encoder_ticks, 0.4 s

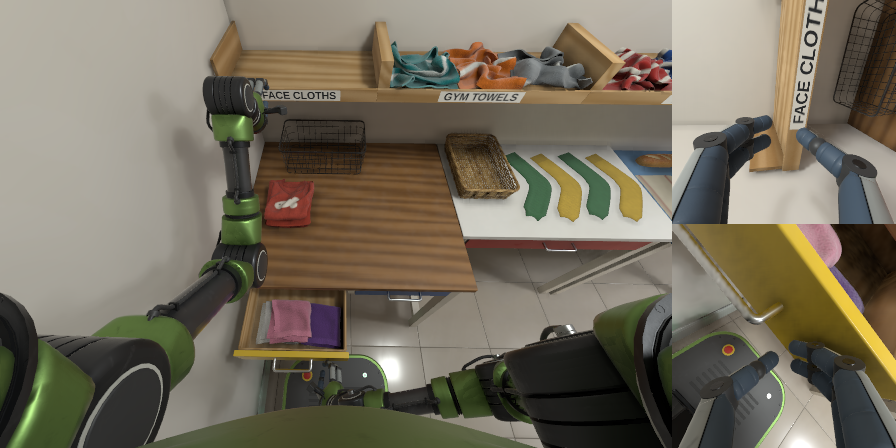R joints -100 -26 95 -13 -40 127, 149 34 679, 65 19 -74, 69 -56 46, 11, tips 0 -15 145, 12 14 146, -12 14 147. L joints -2 36 106 0 -105 1, 776 200 1238, 98 -2 -22, -22 0 -98, 26, tips 0 22 146, 12 -21 147, -12 -21 146. Torso joints 647. Base. Head 0 57. Camera 103 0 1639, 54 0 -84, 0 -100 0
915,1754,3124,1902,1594,3496,11,0,-15,145,12,14,146,-12,14,147,2026,2461,3255,2045,853,2058,26,0,22,146,12,-21,147,-12,-21,146,647,0,0,2048,2048,2699

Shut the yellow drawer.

996,1757,3103,1892,1619,3414,12,0,-15,145,12,15,147,-12,14,146,2027,2462,3250,2045,856,2057,26,0,22,146,12,-21,147,-12,-21,147,647,0,0,2048,2048,2699
